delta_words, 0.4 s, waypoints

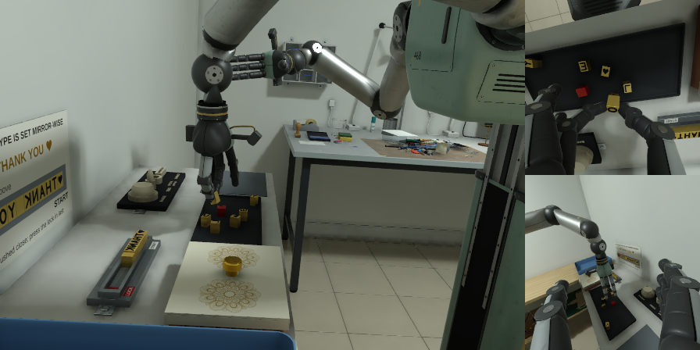R -11 28 1111, -44 7 -89, -88 12 45, 126, tips 0 -75 145, 23 74 147, 0 74 147, -23 74 147. L -82 270 812, 4 100 4, -24 5 -97, 13, tips 0 17 144, 23 -79 145, 0 -14 146, -23 -77 145. Base. Camera 1152, 2 27 96, 100 -7 0

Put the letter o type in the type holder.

R away 1 L left 38 near 78 tipnear 8 ccw 36 tipleft 4 close 13t500493497i500501500m500510496r500499500 B499500500
